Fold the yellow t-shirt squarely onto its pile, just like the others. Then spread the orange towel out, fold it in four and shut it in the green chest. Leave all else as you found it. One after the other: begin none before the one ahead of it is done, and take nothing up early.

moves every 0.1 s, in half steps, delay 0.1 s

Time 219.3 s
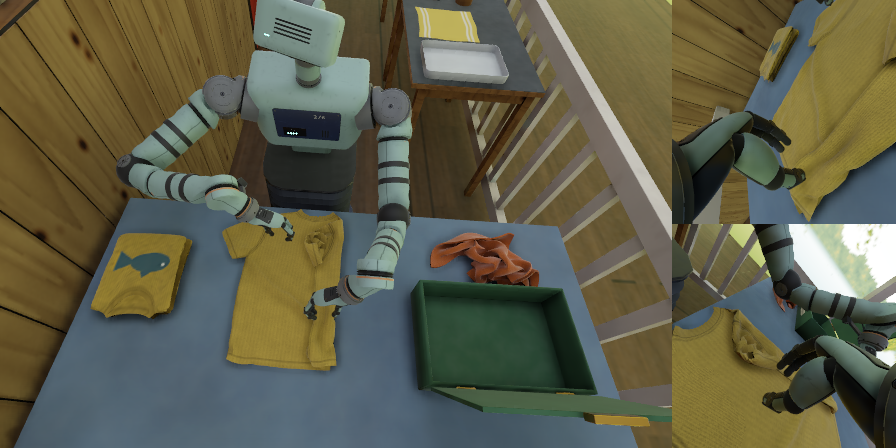C557 R472696366513599497597486478034t512516605i518563605m503563605e378671399 L503697312499597476600501498034t512484604i518437605m503437605e551690378

R498498492501502503500 L501498513
R493498481500504504500 L500498526503500499500i500501500m500501500
R490498472498506506500 L500498538506500499500
R484498461498510506500m500499500 L500498548507500500500t500499500
R480498449499512509500 L500498559507500500500i500501500m500501500
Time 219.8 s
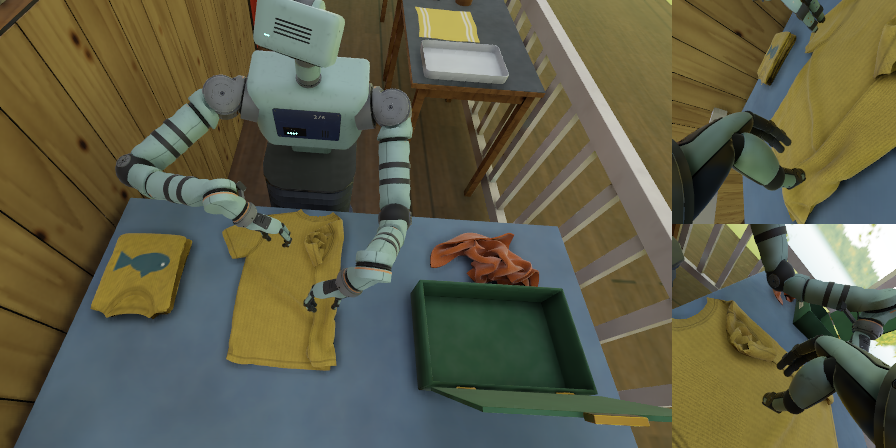C557 R470696360510599496596490474034t512516605i518563605m503563605e379670398 L503698318499598478600500499033t512484604i518437605m503437605e553692379

R476498442498512511500 L499498568507502500500e519524519
R475498439497512508500 L499500568509502501500i500501500m500501500e519522519
R475500436497512508500i500499500 L499500568510500499500e522518517
R476500434497512508500 L500500567510500499500t500499500i500501500m500501500e525514516
R477500435497514505500 L499502564509500501500e524512515
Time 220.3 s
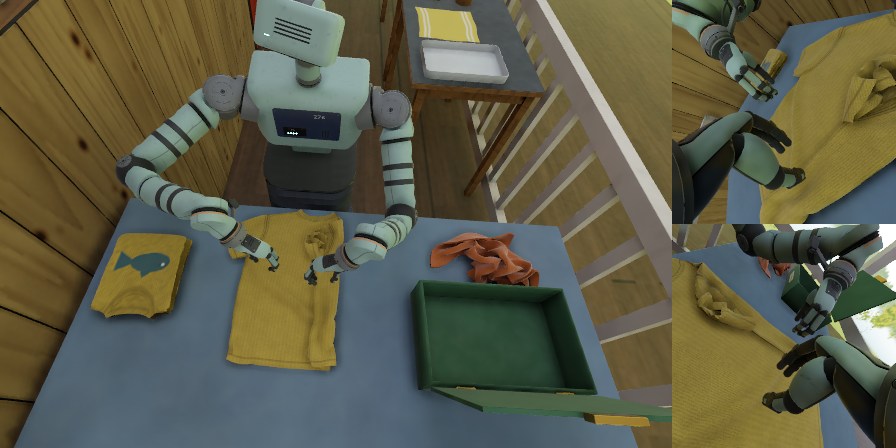C557 R463697343502600495593497464034t512516605i518563605m503562605e381667395 L502698336500599485600500498032t512483604i518439605m503439605e559699384

R478502438496512502500 L499502561509500501500t501495499i500504499m500502499e521512516
R476502437494512501500 L499502561510502499500t500499500i500501500m500501500e519510515
R476504437494512501500 L499502561510502499500t500495499i500503499m500502499
R478506438494510501500 L499506561510500499500t500501500i500500501m500501500
R479506437493510500500 L499508557509500501500t500496500i500503500m500501500
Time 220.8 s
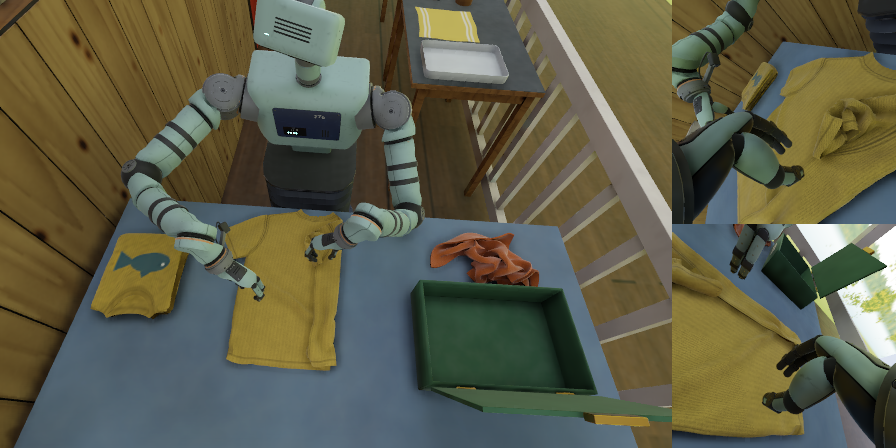C557 R456699325499600492588497453034t512516605i518562605m503562605e386667391 L502700353500600492600500498026t513479604i518441605m503440605e566702389

R479508437493510500500 L500510555509500501500t500501501i500500501e512516518
R481510438494510498500 L500512552507500500500e509516520
R481512438494512498500 L500514548507500500500i500499500e509516520
R482516436494512498500 L501516543t500501500e506518523
R484520440496510500500 L503524540e503524528
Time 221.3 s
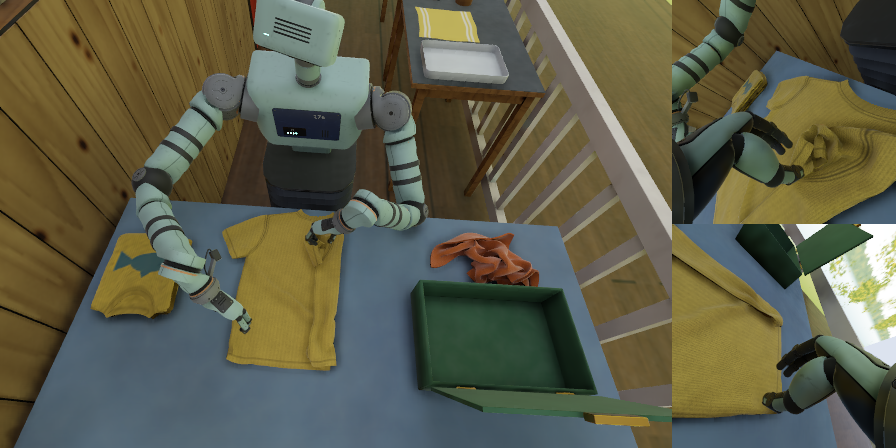C557 R450702307499599488583494445034t512516605i518562605m503562605e393669387 L501703366500600498600500498026t513480605i518442606m503441605e570706394

R511486524502496501500 L503494502499500502500
hold
R510490521499498502500
R507498500 L504498498
hold
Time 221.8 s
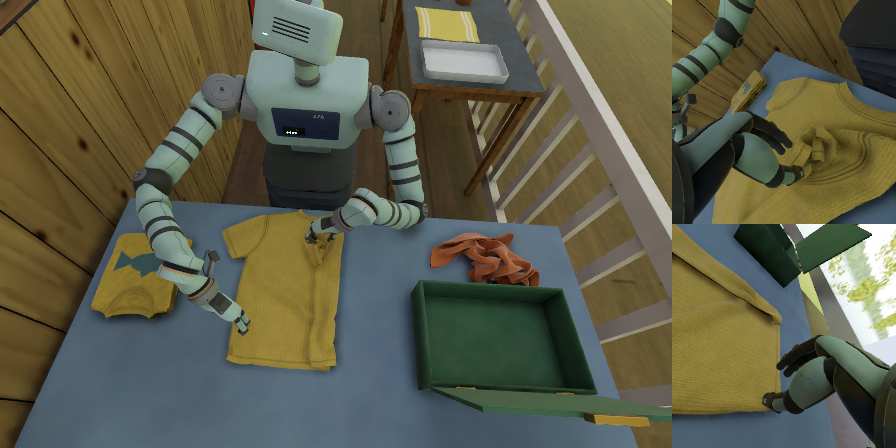C557 R450702308499599488584494446034t512516605i518562605m503562605e394669386 L501703366500600498600500498026t513480605i518442605m503441605e571706395

L503498502e505494496
Le517488492
Le520482491
hold
hold
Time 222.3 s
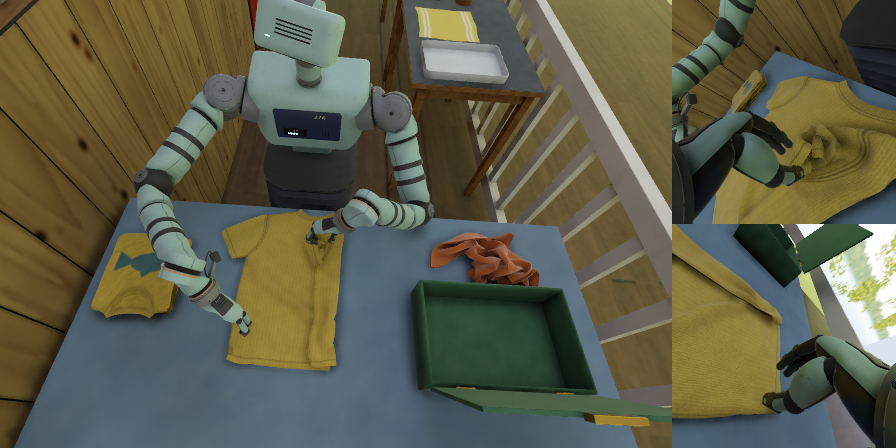C557 R451702307499599488584494446034t512516605i518562605m503562605e394669386 L502703366500600498600500499026t513480605i518442605m503441605e574704394

hold
hold
hold
Le510490495
Le539462484
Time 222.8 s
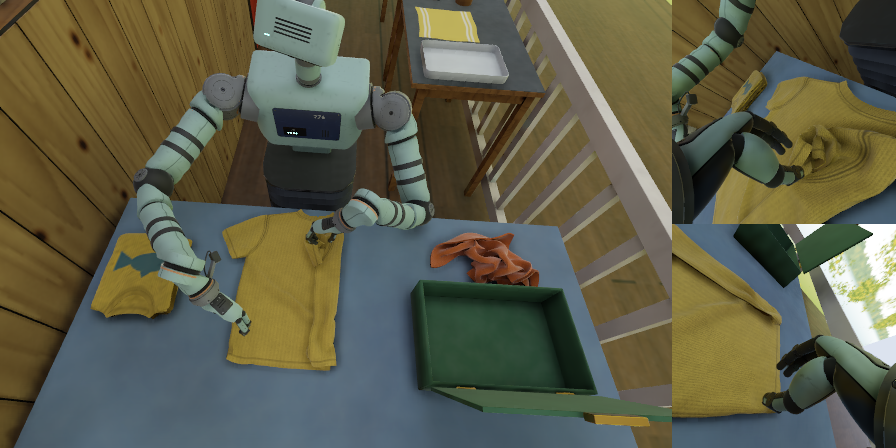C557 R451702307499599488584494446034t512516605i518562605m503562605e394669386 L502703366500600498600500499026t513480605i518442605m503441605e574703394

L501496503e558436476
Le561420475
Le556414476
Le547410478
Le539406480
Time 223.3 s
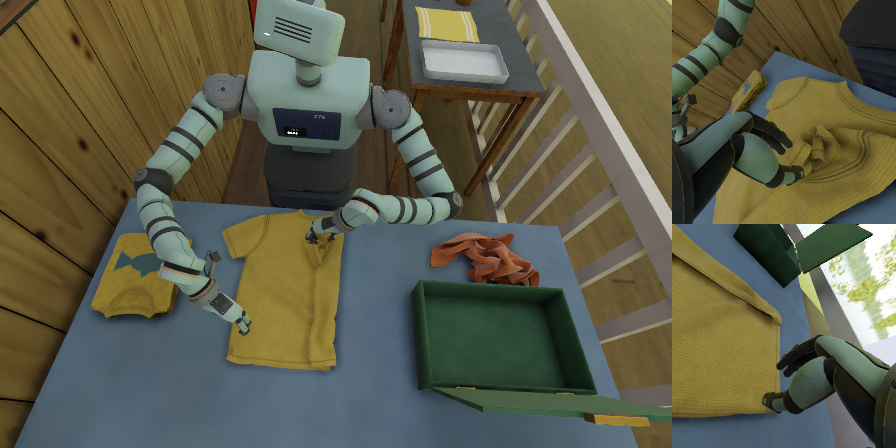C557 R451702307499599488584494446034t512516605i518562605m503562605e394669386 L502703366500600498600500499026t513480605i518442605m503441605e588686388

Le528406482
Le516430489
hold
hold
hold
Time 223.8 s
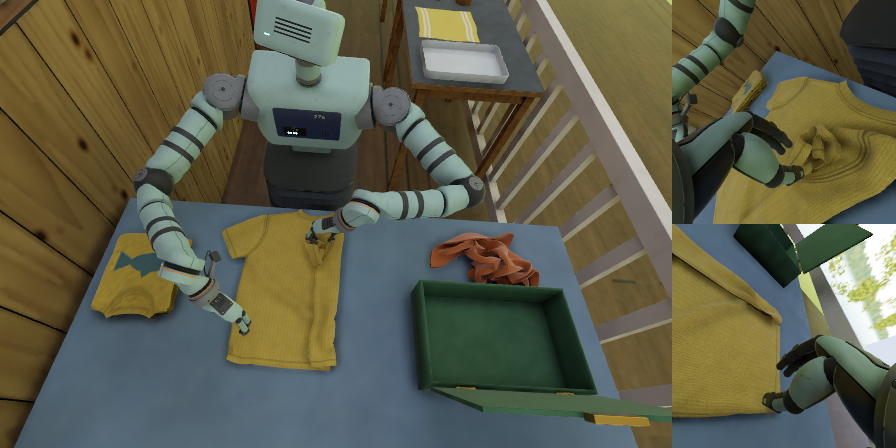C557 R451702307499599488584494446034t512516605i518562605m503562605e394669386 L502703366500600498600500499026t513480605i518442605m503441605e595666384

hold
R499498497 L500500504
R497498493498502499500 L498502511
R495500485 L497506515503500499500
R494502480498504499500 L498510518
R493506474 L498516518
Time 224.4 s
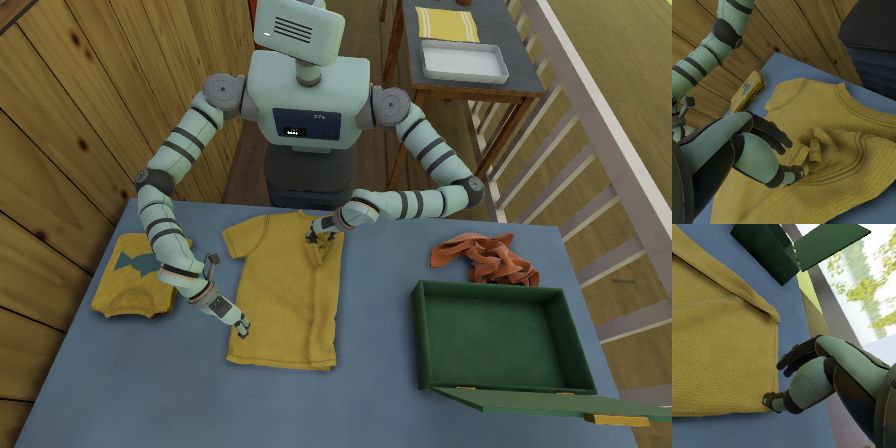C557 R450702305499599487583494445034t512516605i518562605m503562605e395669385 L502704368500600499600500499026t513480605i518442605m503441605e595667385

R492510471497504501500 L498520518502500501500
R492514471497506501500 L499526516
R495516475498506499500 L500528512
R494516480498506499500 L500526507
R495514485 L501522506
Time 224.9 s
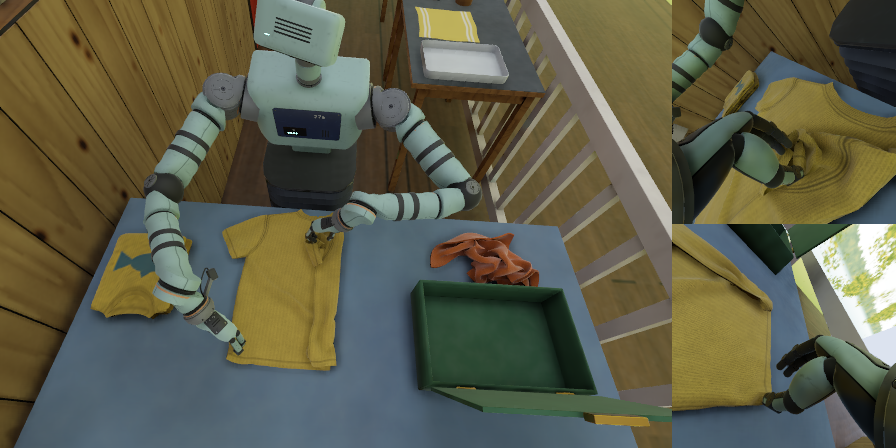C557 R448706297500599487581492441034t512516605i518562605m503562605e401670383 L501710372499600500600501499026t513480605i518442605m503441605e595671386

R498512492500504500500 L500518504
R499508497 L498512503
R498502499 L499504502
R499498502
hold
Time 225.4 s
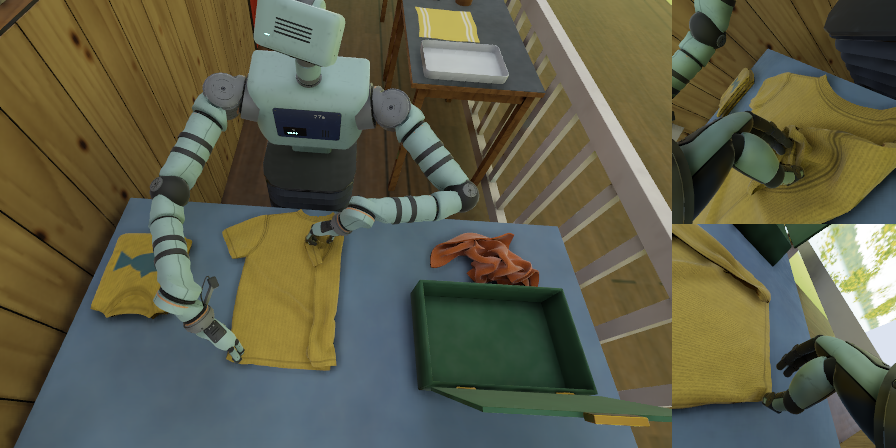C557 R447710294499599487579492439034t512516605i518562605m503562605e405670382 L501715372499600500600501499026t513480605i518442605m503441605e595675387

Lt500496500i500503500m500502500
Lt500495499m500501500
Lt501488497i500507498m500503499
Lt502482495i499511497m500506499
Lt502483494i499511496m500506498
Lt501489496m500505499
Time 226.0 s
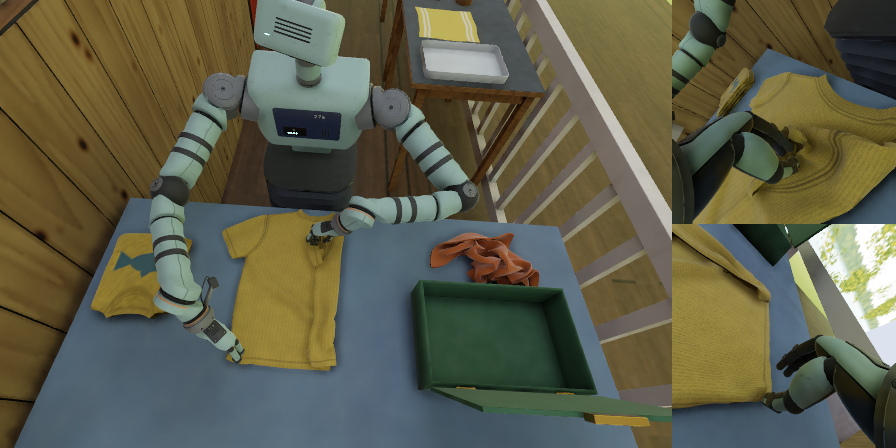C557 R447710294499599487579492439034t512516605i518562605m503562605e405671382 L501715372499600500600501499006t514467602i517451603m503446604e595675387

Lt500494498i500505499m500504499
hold
Lt499508505i501497503m500500502
Li501498502m500501502
hold
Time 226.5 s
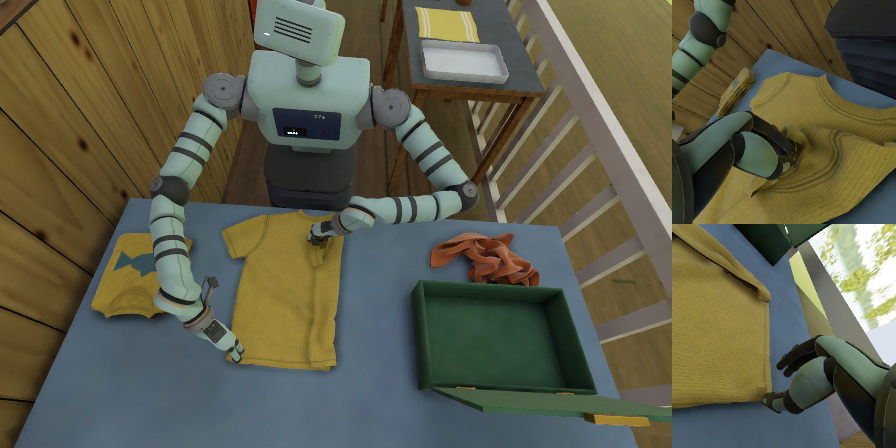C557 R447710294499599487579492439034t512516605i518562605m503562605e405671382 L501715372499600500600501499001t513465602i518452604m503450604e595674387

Lt500497499i500503499m500501500
Lt501487495i499508497m500503498
Lt501485494i499509497m500504498
L499500502t501492497i499505498m500503499
Lt500506503i500498502m500499502
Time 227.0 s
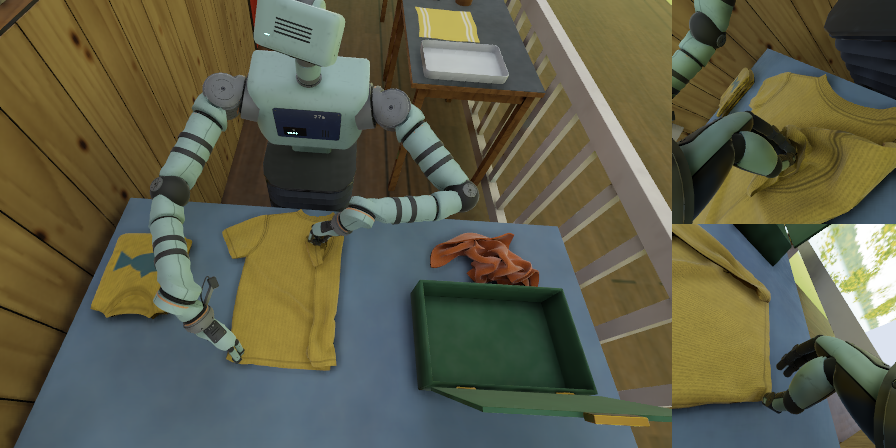C557 R447710294499599487579492439034t512516605i518562605m503562605e405671382 L501715372499600500600501499000t513461602i518455604m503453603e595674387

L501500503t501504502i500499501m500497502
L501500503t501495499i500504499m500501500
Lt502485494i500511496m500505498
Lt502484493i499511495m500506497
hold
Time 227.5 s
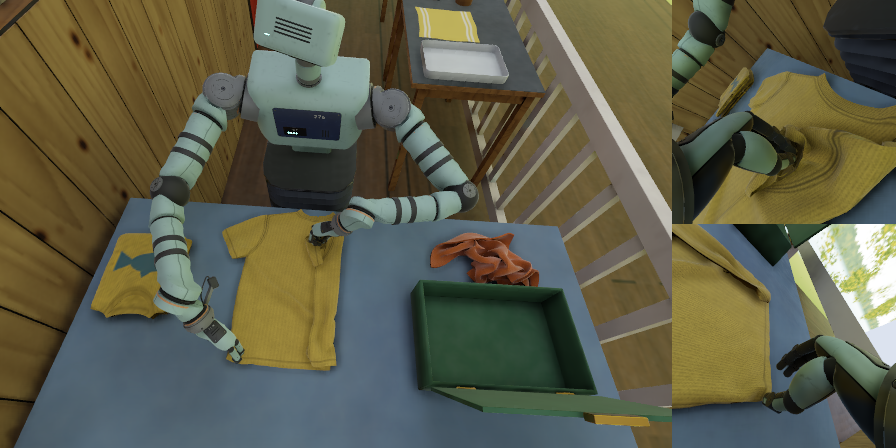C557 R447710294499599487579492439034t512516605i518562605m503562605e405671382 L501716372499600500600501499000t513461603i518455605m503455604e595675388

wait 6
L499498502
hold
hold
L493490503499500497500
L490482505499500494500
L488480504500500493500
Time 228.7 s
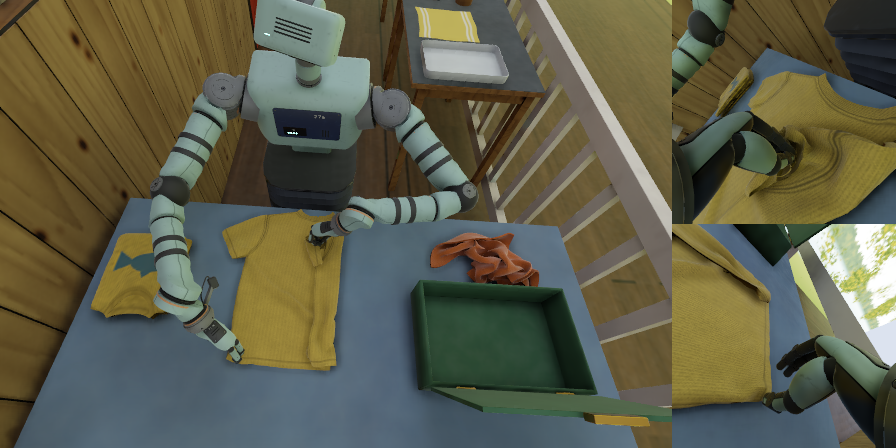C557 R447710294499599487579492439034t512516605i518562605m503562605e405671382 L501716372500600500600500499000t511460602i516455604m503456603e594675387

L488480504500500493500
L487480506499500494500
L488482504499500494500t501505502i501500501m500499502
L493488503t501503502i501503501m500501502
Lm500502502
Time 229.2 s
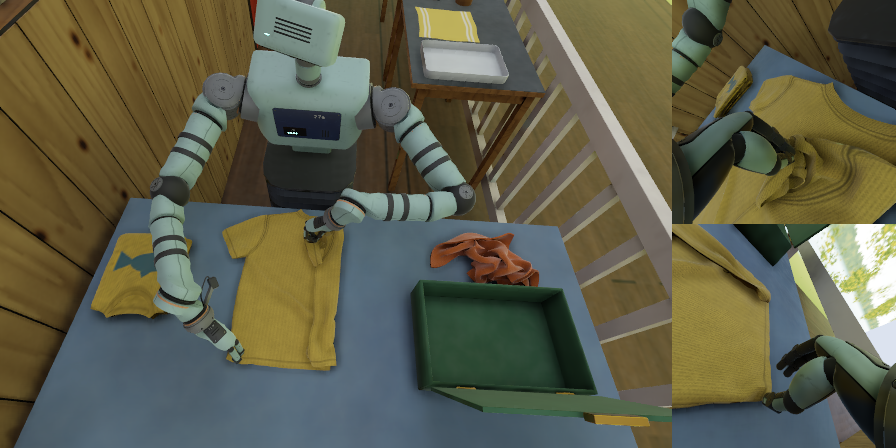C557 R447710294499599487579492439034t512516605i518562605m503562605e405671382 L498711373507600499600493499000t512461602i517454605m503455604e590670382

Lt501500500i500503499m501500500
Lt501495499i500505498m501501499
Lt501496499m500501499
Lt501496499
hold
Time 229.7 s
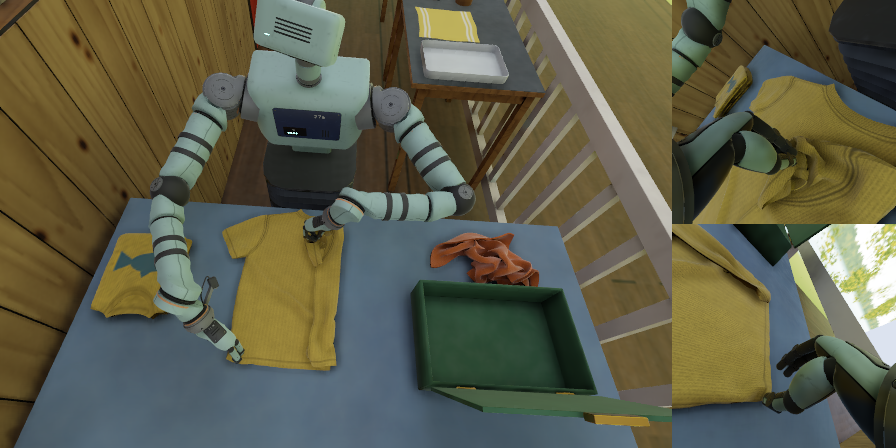C557 R447710294499599487579492439034t512516605i518562605m503562605e405671382 L497711373507600499600493499000t512463604i518456606m504456605e589670381

L502498501i500503499
L504496500500500504500t501499499i500501499m500499500
L506494502501500510500t501504500i500497499m500497500
L509494501500500514500t501507501i500495500m500495501
L513494499501500517500i500496500
L516494498500500522500t500507500i500495500m500495500
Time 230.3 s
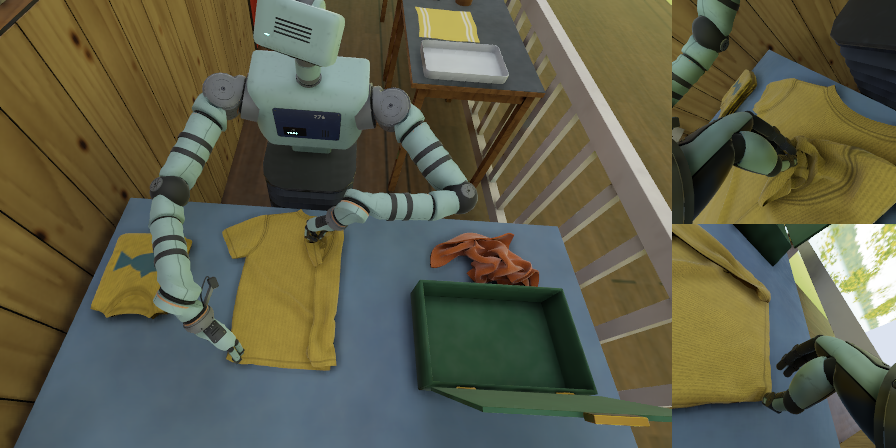C557 R447710294499599487579492439034t512516605i518562605m503562605e405671382 L498710373500600500600500499000t513466604i518454605m503454605e593672384

L517496496500500526500t500504500
L518496497500500526500t500505500i500495500m500495500
L519498500501500524500t500503500
L519498500501500524500t500505500i500495500m500495500
L518500497500500526500
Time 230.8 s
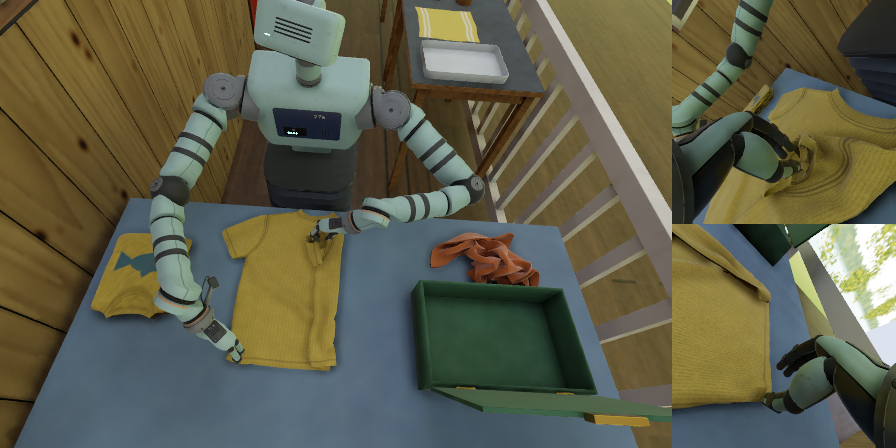C557 R447710294499599487579492439034t512516605i518562605m503562605e405671382 L502709372480598500598520499012t513473605i518448605m503448605e602677395

L520502499500498526500t500504500i500496500m500496500
L521502501499496523500t500503500i500497500
L519504500499496521500t500503500m500497500
L514504500499498516500i500498500
L509502501500498512500
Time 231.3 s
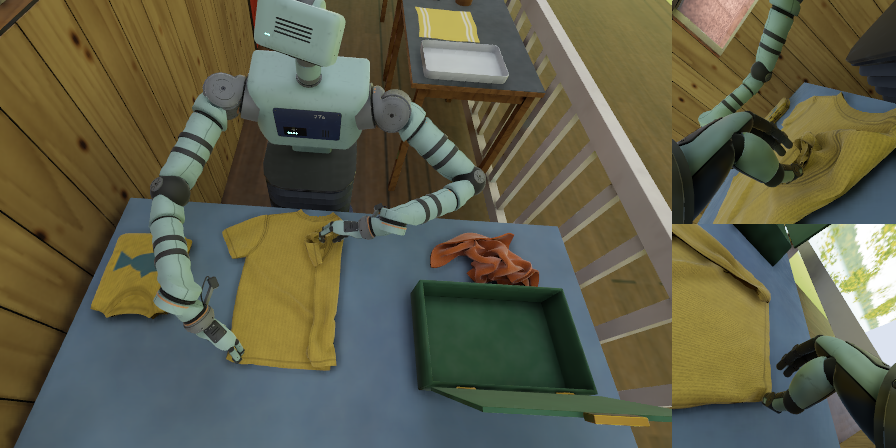C557 R447710294499599487579492439034t512516605i518562605m503562605e405671382 L507710371456590499590544501023t512478604i518443605m503442605e609683408

L506500502500498507500
hold
L499498502499500502500
L499498502
hold
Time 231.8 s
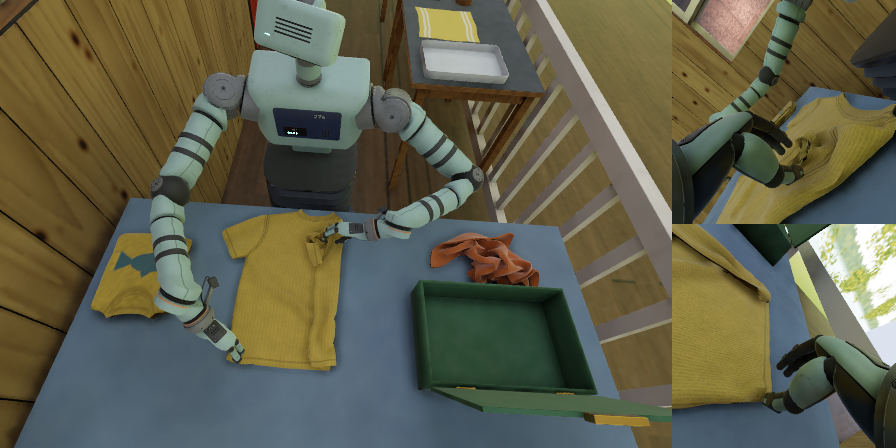C557 R447710294499599487579492439034t512516605i518562605m503562605e405671382 L509711371450587499587550501025t512480604i518441605m503441605e609686412

L494498501
L484502499501500498500
L476504497
L471504498
L469504499500500500500
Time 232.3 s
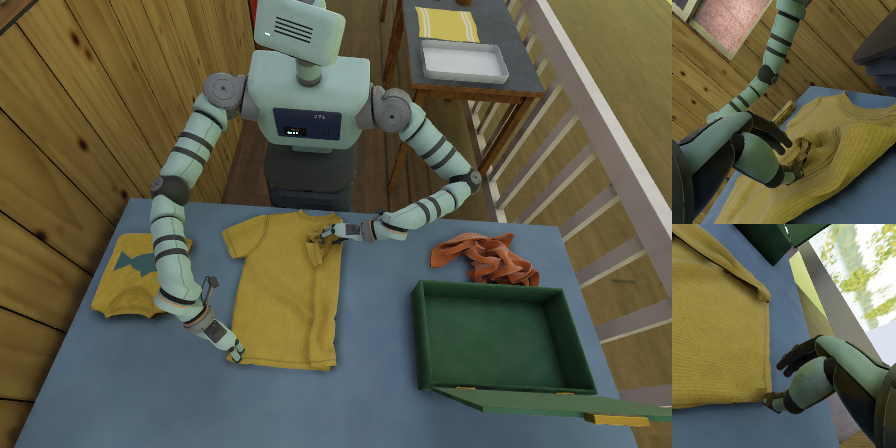C557 R447710294499599487579492439034t512516605i518562605m503562605e405671382 L506712370450587499587550502025t512480604i518441605m503441605e607687410

L471504500
L473502502
L471502500
L476502501
L487498501
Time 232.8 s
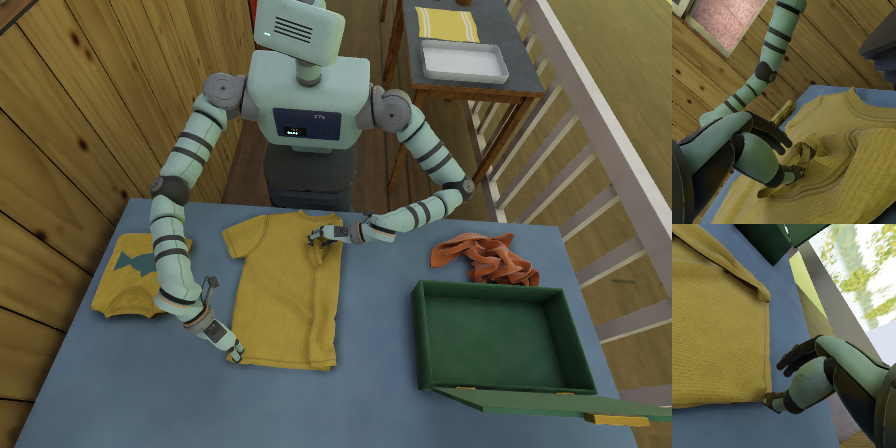C557 R447710294499599487579492439034t512516605i518562605m503562605e405671382 L498714369450587499587550502025t512480604i518441605m503441605e602691405

hold
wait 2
Lt500496500i500502500m500503500
Li500504500m500504500
hold
Lt501495499m500501500
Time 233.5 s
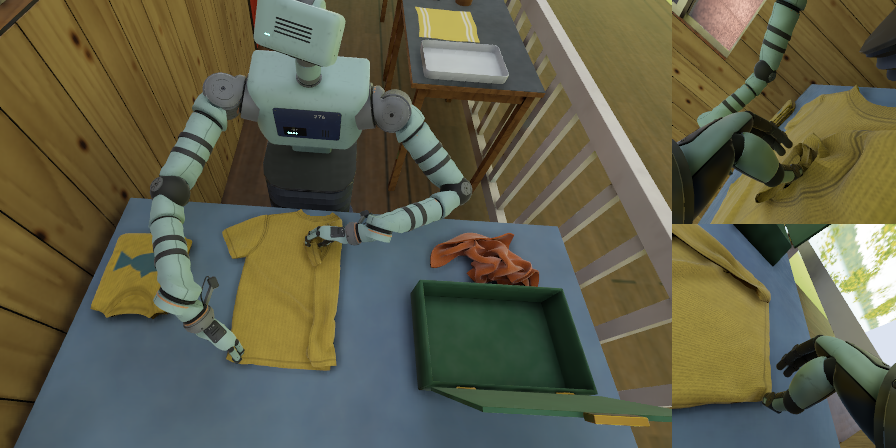C557 R447710294499599487579492439034t512516605i518562605m503562605e405671382 L496714369450587499587550502023t512478605i518442605m503442605e601691404

Lt500499500m500502500
Lt500496500i500504500m500505500
hold
Li500504500
Lt500497499
Lt501490497i499506498m501503499
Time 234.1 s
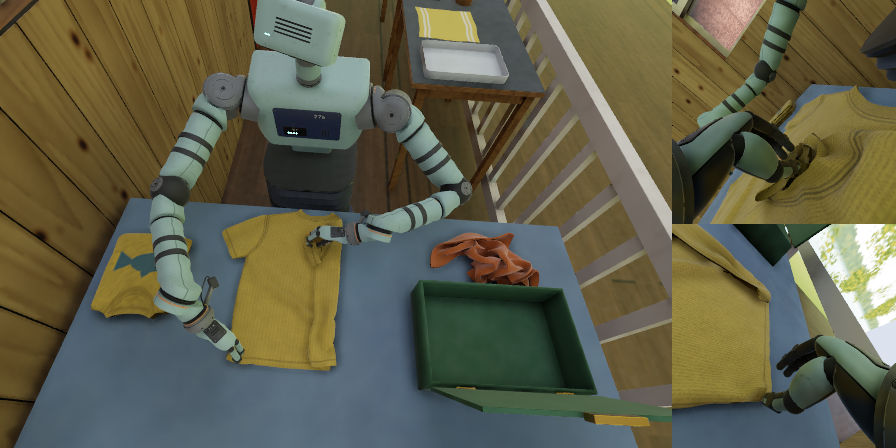C557 R447710294499599487579492439034t512516605i518562605m503562605e405671382 L496714369450587499587550502010t513472604i518449605m503449605e601691404

Lt500497500i500504500m500503500
Lt500498501m500505500
Li500501501
Lt500498500i500504500m500505500
Lt500496500i500504500m500505500
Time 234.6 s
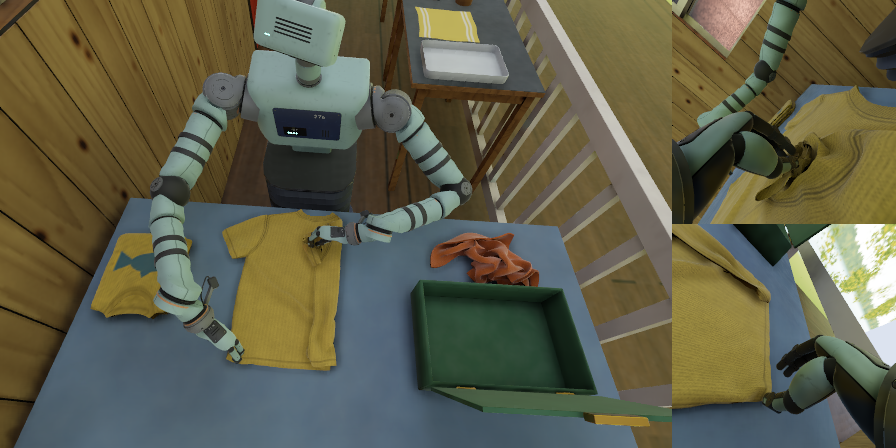C557 R447710294499599487579492439034t512516605i518562605m503562605e405671382 L496714369450587499587550502001t513468604i518453605m503454605e601691404

Lt500496500i500505500m500505500
Lt500496501i500504500m500505500
Lt500495500i500505499m500504500
Lt500493499i500506498
Lt501490496i499507497m501504498
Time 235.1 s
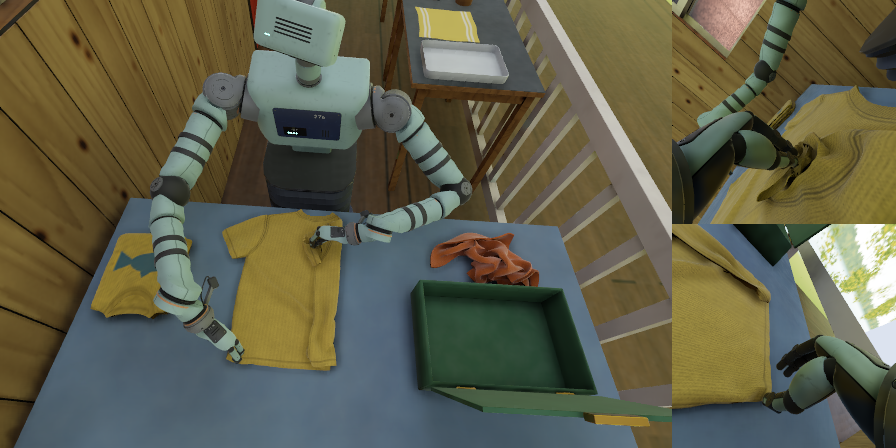C557 R447710294499599487579492439034t512516605i518562605m503562605e405671382 L496714369450587499587550502000t513465606i518457606m503460606e601691404

Lt502481493i498512495m501507497
Lt503476490i497515493m501508495
hold
hold
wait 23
L498490503500500496500
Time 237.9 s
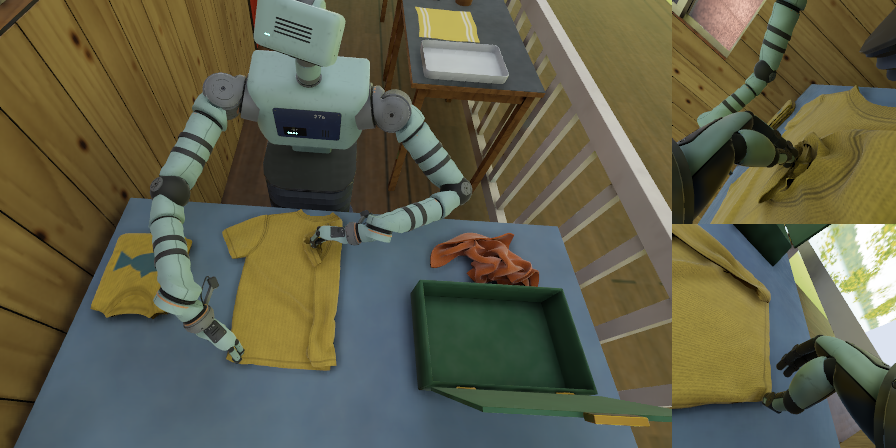C557 R447710294499599487579492439034t512516605i518562605m503562605e405671382 L496714369450587499587550502000t512460604i519459605m504462605e601691404

L496482502501498491500t503481492
L494472501500498488500t502487495i498509496m500503498
L489466502501498484500t501495498i499505498m500500499
L475464505501496479500t501507500i499495500m499491501
R498498503 L462464507501492477500t500504500i499499500m500497500
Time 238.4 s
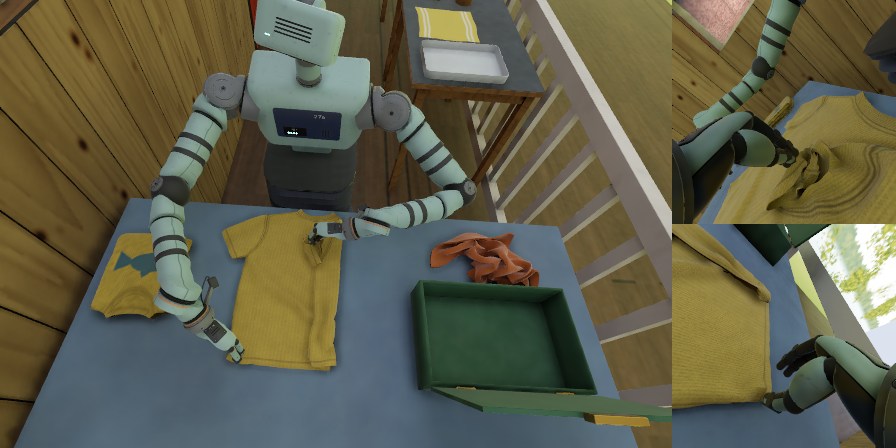C557 R447710294499599487579492439034t512516605i518562605m503562605e405671382 L495709369459591499591541503000t512461605i520458605m504461605e601685398

L452464507500490474500t500507500i499497500m500493500
R498498503 L441466510502490475500t500503500i499499500m500498500
R498498503 L435472513502488478500t501507500i499494500m500493500
R497500501t500501500 L430480512503488481500t500502500i499498500m500498500
L428488513504488483500t500507500i500493500m500493500
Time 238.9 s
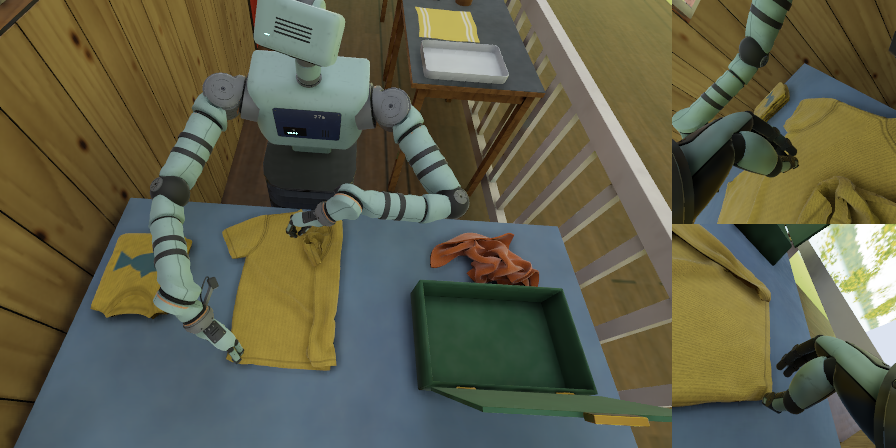C557 R447710294499599487579492439034t512516605i518562605m503562605e405671382 L482701371481598498597520512001t512468605i518454606m504454605e585674380

R498498503 L429494514503488485500t500502500i500498500m500498500
R498498503 L429498514501488487500t500507500i500493500m500493500
L428500513502486489500t500502500i500498500m500498500
R501498503 L430500512503486492500t500507500i500493500m500493500
R499500502i500499500m500499500 L431502511502488494500t500502500i500498500m500499500
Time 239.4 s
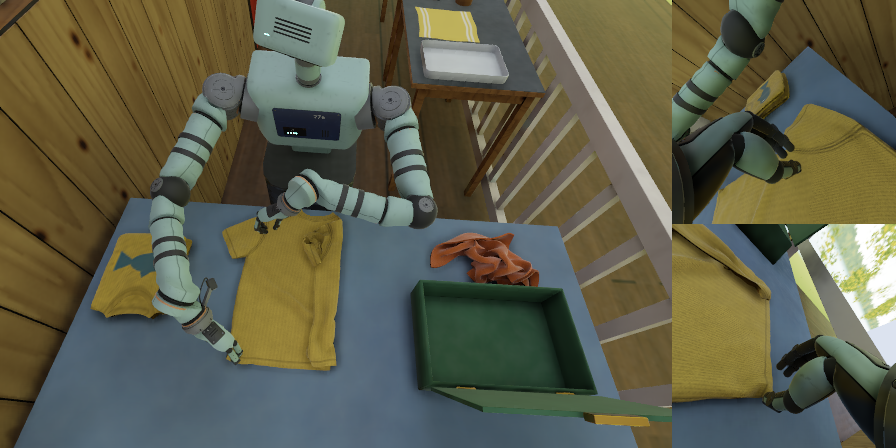C557 R446711294499599487579492439033t512517605i518562605m503562605e405671382 L462701374495600499597505524015t512474605i518447606m504447605e559668369

L431506511500490496500t500506500i500494500m500494500e420502499
R501498503t500501500 L433508512501490498500e425508506
R499500502 L436518511500490500500e434514510
R499502502 L441526510500492500500e441520514
R501502503 L452532507
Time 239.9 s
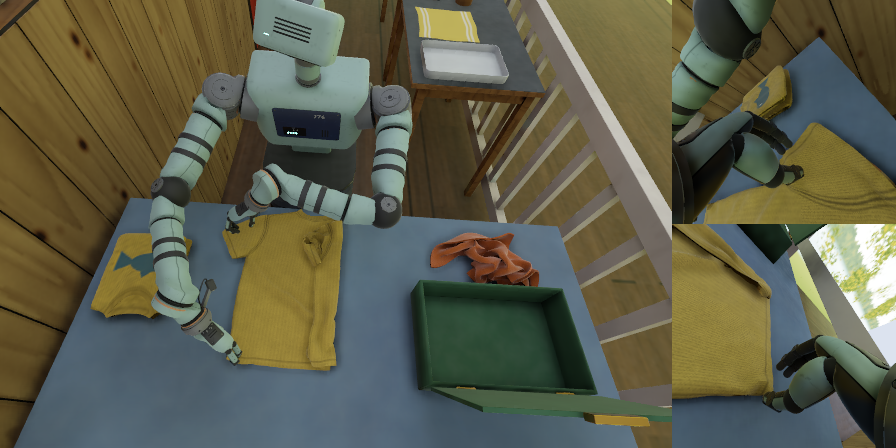C557 R446712293500599486579492439031t512517605i518561605m503561605e405671382 L443704376500600500594500534026t512480605i518441606m504441605e538668369

R501500503 L465532506499496502500
R501500503 L475526505
L483516504499498502500
L493508503
hold
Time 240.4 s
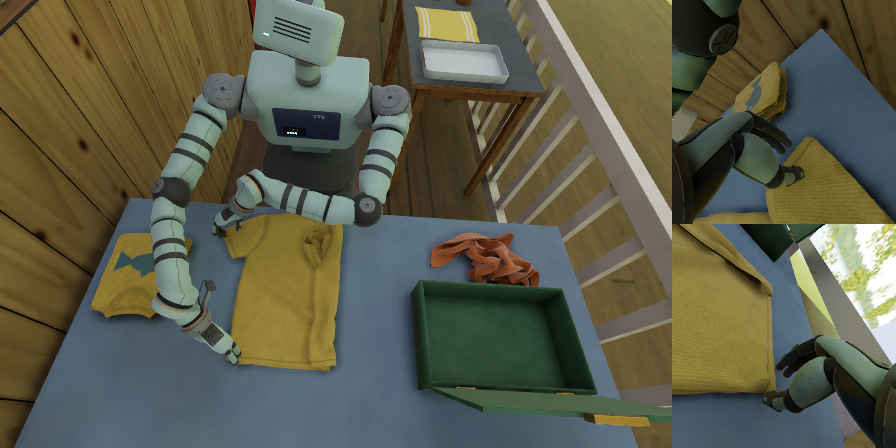C557 R445713293500599487579492439031t512518605i518561605m503561605e406672382 L434712377501600500593499537027t512481605i518441606m504440605e528672373

hold
hold
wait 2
L504496500
hold
R502496504
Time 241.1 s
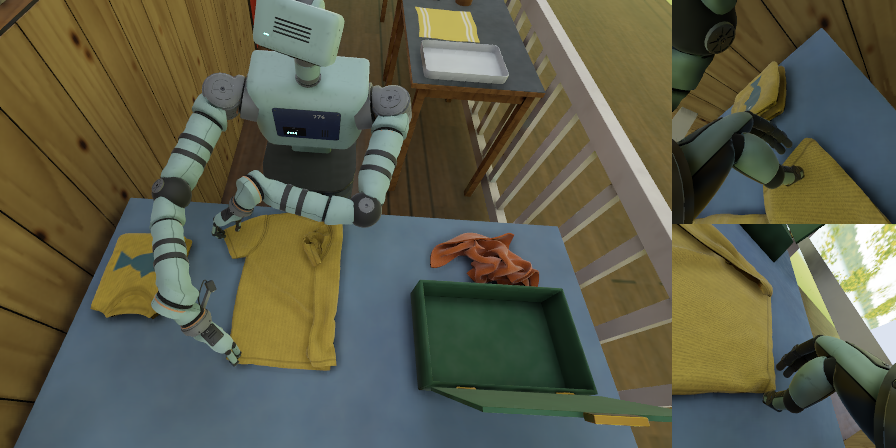C557 R445713293500599487579492439031t512518605i518561605m503561605e406672382 L434712377500600500593500537027t512481605i518441606m504440605e528673373

hold
hold
R501504506 L501506503
R503512507497500501500 L501514503
R503514507 L501518503
R500512507 L499516502
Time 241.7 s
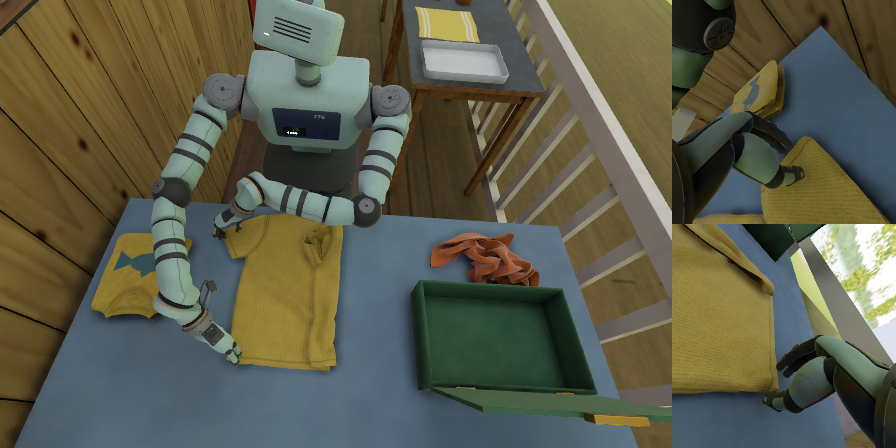C557 R446715293499599486579492439031t512518605i518561605m503561605e405673382 L433714378500600500593500537027t512481605i518441606m504440605e528674373

R501506506 L499510502
hold
L503496502
hold
hold
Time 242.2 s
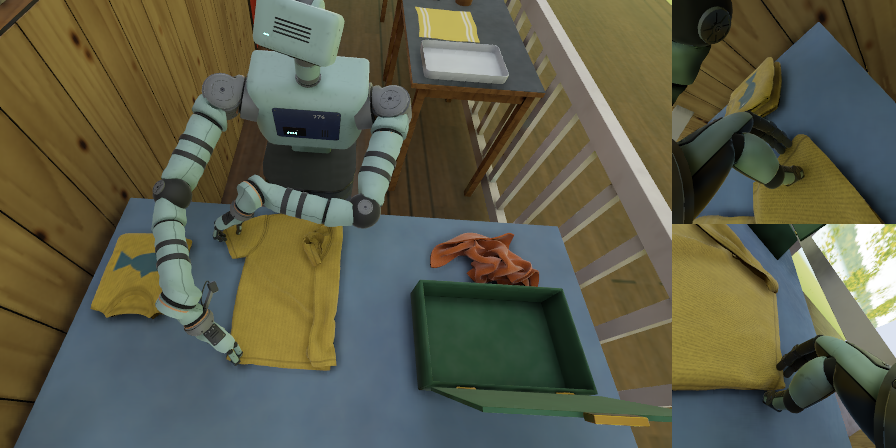C557 R445717294499599485579492439031t512518605i518561605m503561605e405674383 L433717378500600500593500537027t512481605i518441606m504440605e528676374

R502498504 L502498501
R501500503 L502500501
R502502501
R503502502
R502502504
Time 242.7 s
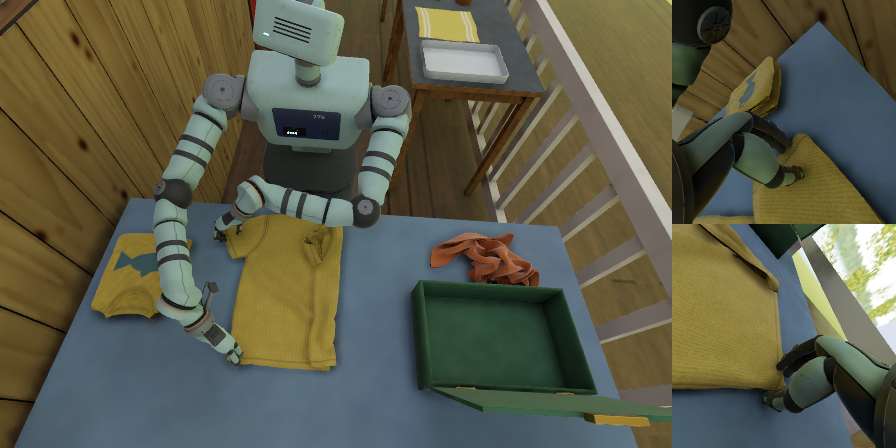C557 R445718294499599485579491439031t512518605i518561605m503561605e405674383 L433717377500600500593500537027t512481605i518441606m504440605e528676374

R501502503 L502498504
Rt501500500
R502502501t501501500i500498500m500498500 L502500501t500499500i500502500m500502500
Rt501504500i500497500m500499500
Rt501510498i499494499m500497499 Lt500497500i500503500m500502500
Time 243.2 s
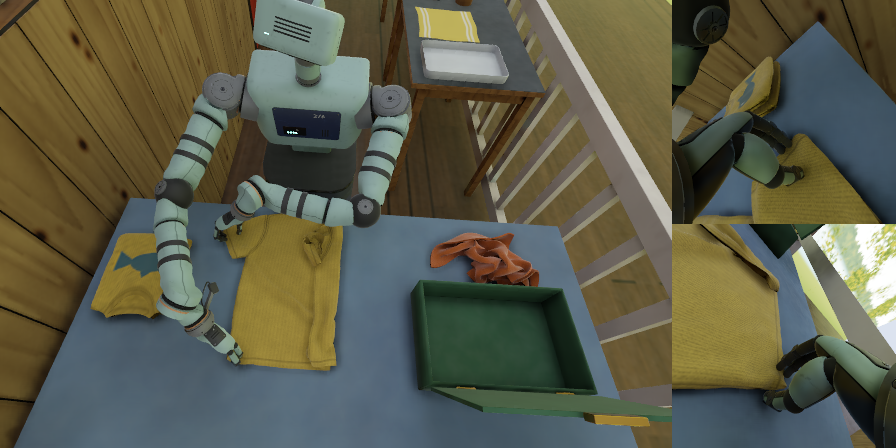C557 R445718294499599486579492439030t513518604i518560605m503561605e406674382 L433718378500600500593500537026t512480605i518441606m504441605e528676374

R503502502t501517496i499490498m500495499 Lt501495499i500503499
Rt502519495i499489497m500494499 L503498499t501488497i500508498m500503499
Rt502515496i500491498m501494499 L502498501t502482494i499512496m500506498
R502498504t501507498 L501498503t501484495
R502500504t500500501i500498500m500498500 Lt501491497i500506498
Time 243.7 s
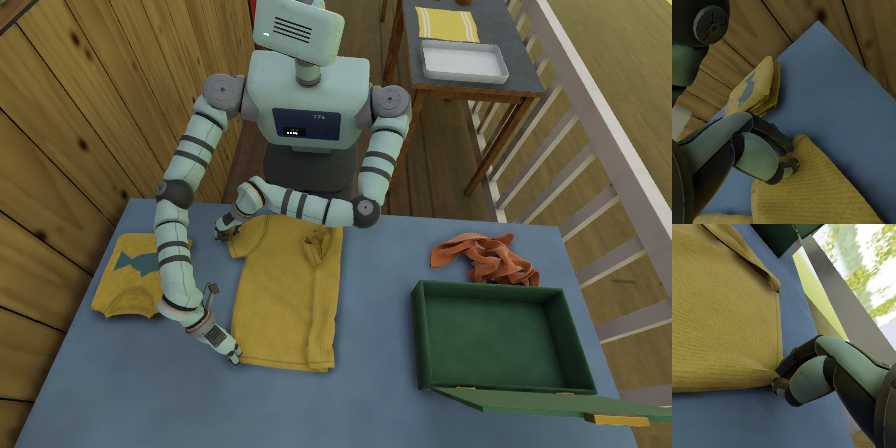C557 R446719293499599485579492439003t514536601i517549603m504554604e406675382 L433718378500600500593500537005t514467601i517452603m504446604e528676374

R501502503t499496502i500500501 L503498502t500500501i500500501m500501500
R501504503t499495502i500501501m500500501 Lt500504503i500498502m500499501
L502500501t499515504i500491503m500496502
R502498501500500500500t500496501 L502498501
Rt500497501
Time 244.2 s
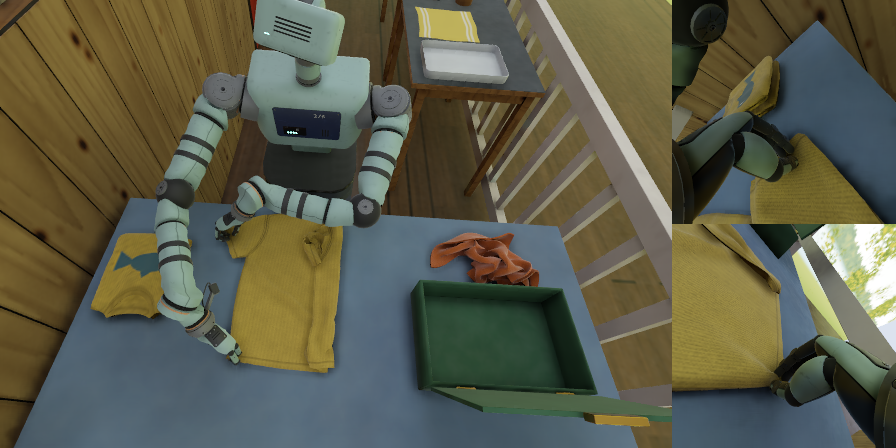C557 R446719293500599485579491439006t513532602i517549604m504553604e406675382 L433718378500600500593500537010t513470603i517449605m504446604e528677374

Li501495501
Li501496500
Li501496500m500499500
Rt500498501i500502501
hold
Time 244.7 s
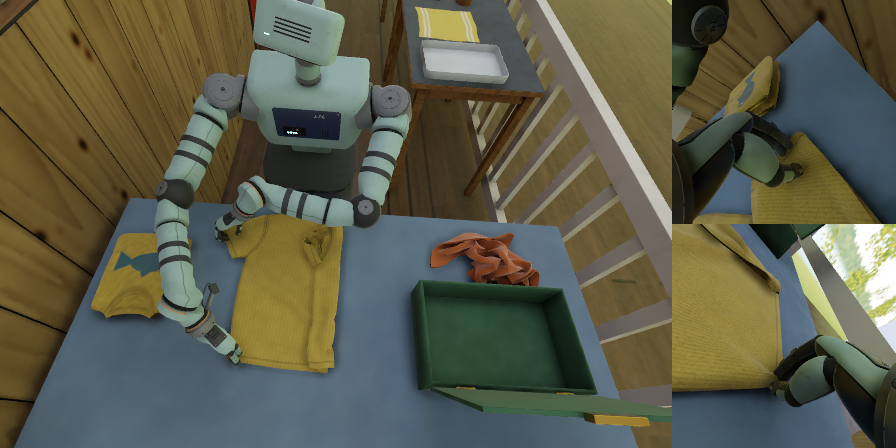C557 R446719293500599485579491439007t513531603i517549604m504553605e406675382 L433718378500600500593500537021t513477604i518443605m504444605e528676374

Lt500499500i499500500
Rt500496501i500503501 Lt500493498i499504499m500502499
R501502503t500495501 L502500501t501487497i499508498m500504499
Rt500494502i501504501m500501501 Lt501484495i500510497m500505498
Rt499493502 L502500501t501489497i500507498m500504499
Rt499493502i501504501 Lt500497499i500502500m500502500
R501504503t499492502i500504501 L502500501t500503502i500499501
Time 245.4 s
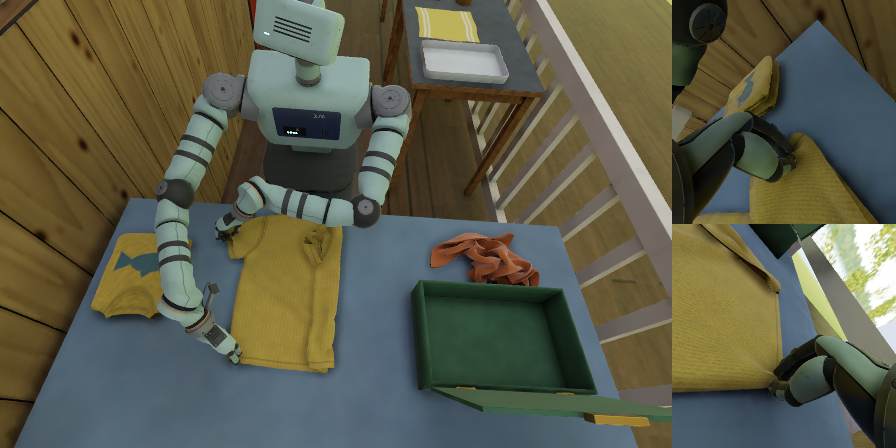C557 R446719293500599485579491439010t513530603i518551605m504554605e406675382 L433719378500600500593500537001t514464600i517452603m504448603e528677374

Rt500491502 Lt499505502i500498501m500500501
Rt500490502 Lt499506502i500497501
L500502500t499505502
R498502503t500489502 Li500497501
L502500501t500503501m500499501
R499504502t500490501 Lt500504501
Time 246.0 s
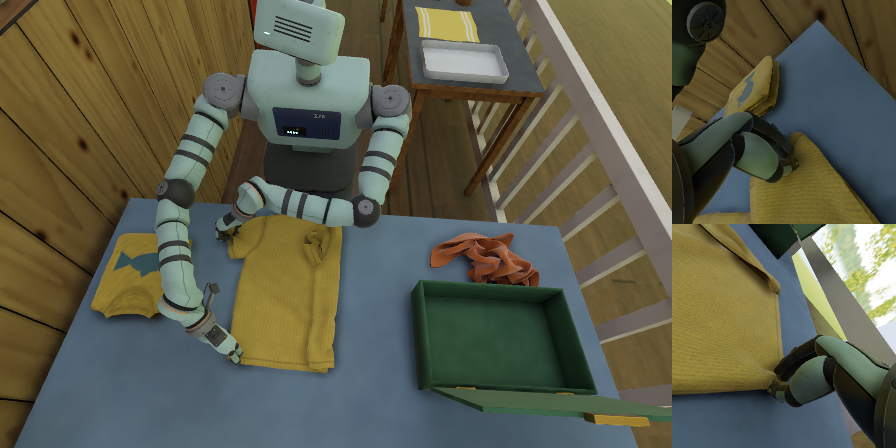C557 R446718293500599485579491439014t512527604i518554606m504554606e407675382 L433719378500600500593500537006t513468603i517450604m504449604e528677375

Rt500490501
R498504503t500498500i500498499m500499499 Li500498501
Rt501507499i500494499m500497499 Lt500504501i500497501m500498501
Rt502513496i500491497m500495498 Li500498501m500499501
R501502503t502518494i499489496m500494498 Lt500504501m500498501
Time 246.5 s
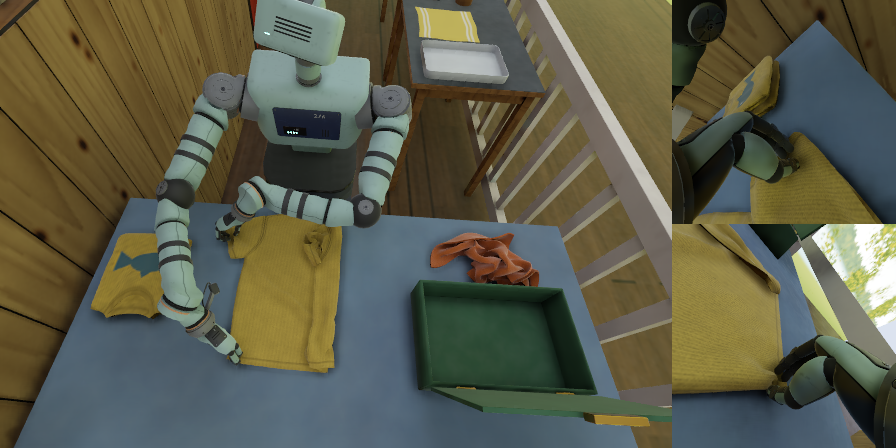C557 R446718293500599485579491439014t513527604i518553605m504553605e406675382 L433719378500600500593500537008t513470603i517449604m504449604e528677374

L502500501t500502501i501500501m500500501
R501500503 Lt500497499
R501500503i500494498 Lt501489497i500505498m500503499
Rt501510496m500497499 L502500501t502483494i499509496m500505498
R501502503i500493498 Lm500505498
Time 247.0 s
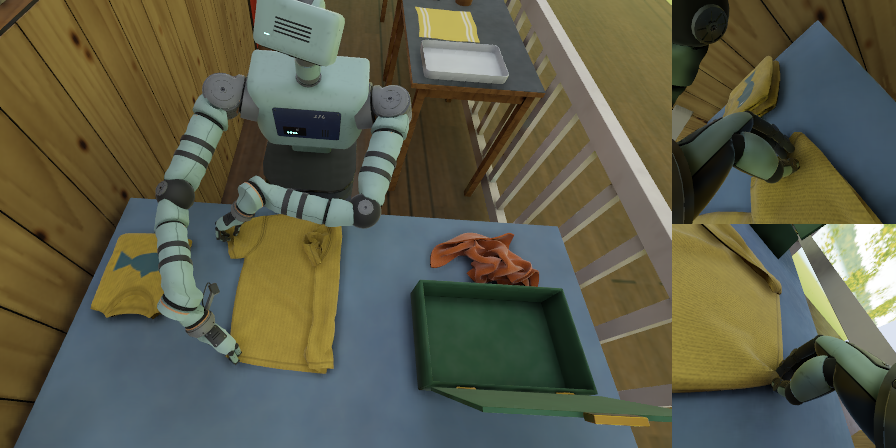C557 R446719293500599485579491439000t513536602i517548603m504549604e406675382 L433718378500600500593500537006t513469603i518451605m504449605e528677374

Lt501491497
Rt501510496m500497499 L502500501t501496499i500504499
Rt501511496i500492498 Lt501498500i500503500m500500501
Lt500501501i500501501
Rm500496499 L502500501t500502501i500500501m500499501
R502504501t501512495i500492497 L502502501t501500500i500501500m500500501
Ri500491497 Lt500501500
